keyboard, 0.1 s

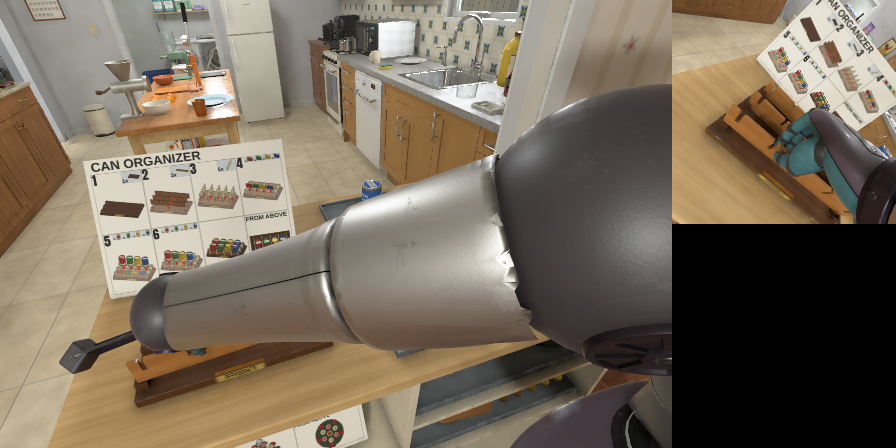R -244 451 332, -1 100 7, -47 -7 88, 1, tips 15 37 124, 22 54 125, 3 53 125, -13 51 121, -28 51 110. Base. Camera 528, -3 57 82, 100 5 0

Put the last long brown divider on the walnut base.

> f2 x1
